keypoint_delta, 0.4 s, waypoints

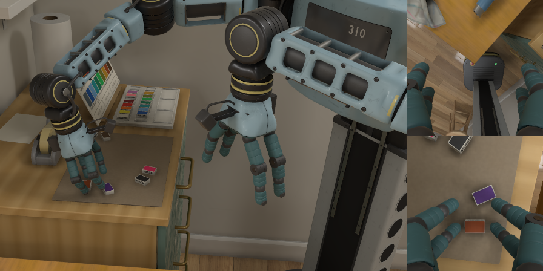R -206 618 872, 30 95 3, 11 0 -99, 40, tips 19 -28 131, 19 28 131, -19 28 131, -19 -28 131. L 84 420 630, 0 100 0, -59 0 81, 112, tips 19 66 131, 19 -66 131, -19 -66 131, -19 66 131. Base. Camera 1446, 3 49 87, 100 -6 0

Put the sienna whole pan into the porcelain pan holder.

R500503500501500495500500507t500505500i500495500m500495500r500505500 L500500500500500500500500500 B500500500
